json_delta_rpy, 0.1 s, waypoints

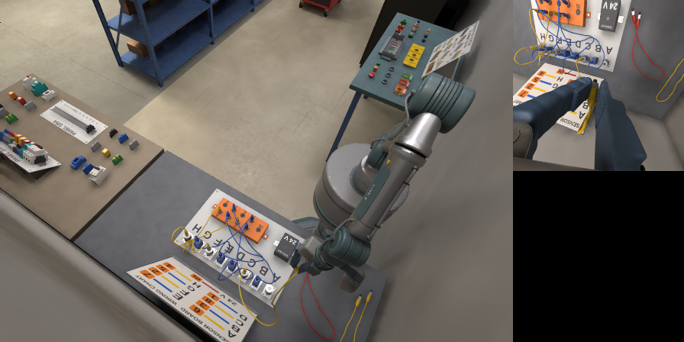R 306 -420 362, -13 -26 -96, 78 57 -26, 12. Base. Camera 493 -655 1254, -52 18 -84, 25 97 5

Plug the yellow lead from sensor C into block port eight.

{"arm": {"position": {"x": -8.0, "y": -16.6, "z": 22.0}, "rotation": {"roll": -5.6, "pitch": -2.0, "yaw": 1.3}, "grip": 0.00}, "base": {"forward": 0.4, "left": 0.4, "turn_left": 0.0}}
